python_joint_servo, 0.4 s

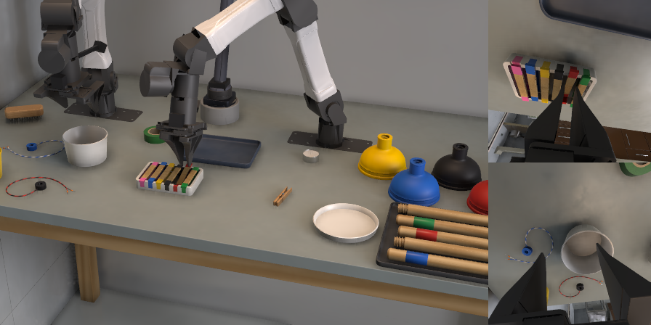R joints 11 -1 108 76 90 12, 267 -250 115, -5 -1 -100, 1 100 -1, 75. L joints 47 20 97 49 104 46, 329 28 44, 32 1 -95, -1 100 0, 15. Camera 1811 597 890, -85 -25 -47, -28 96 0
right.servo_j([0.198, -0.018, 1.877, 1.331, 1.572, 0.207])
right.gripper.move(0.075)
left.servo_j([0.817, 0.355, 1.699, 0.863, 1.812, 0.805])
left.gripper.move(0.015)

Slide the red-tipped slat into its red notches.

left.servo_j([0.817, 0.367, 1.725, 0.828, 1.812, 0.805])
